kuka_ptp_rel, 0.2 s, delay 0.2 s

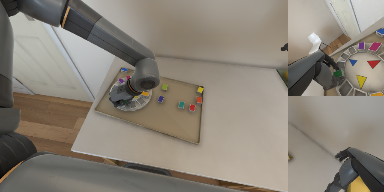R joints 2 88 21 118 81 -78 28, 519 -418 1025, 0 0 -100, 100 0 0, 96, tips 17 -13 122, 29 106 123, 6 107 125, -18 107 121. L joints 115 47 -121 114 -79 85 -9, 390 150 814, 1 -1 -100, 9 -100 1, 8, tips 17 -29 123, 25 -62 125, 6 -44 67, -13 -42 59. Torso joints 531. Camera 122 12 1275, 56 10 -82, 17 -99 0

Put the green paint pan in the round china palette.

L: GRIP(9.5)
L: SET_thumb({thumb_x -0.5, thumb_y 3.7, thumb_z 0.5})
L: SET_index({index_x 0.0, index_y -4.1, index_z 0.5})
